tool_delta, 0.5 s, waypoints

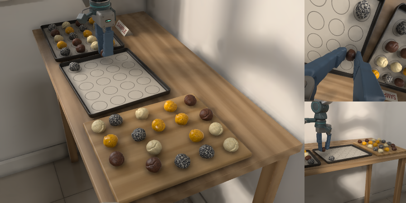R -163 514 991, -1 100 -1, -48 0 88, 25. Camera 555, 0 59 80, 100 0 0

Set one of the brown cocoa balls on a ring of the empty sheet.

R499500521500499500513
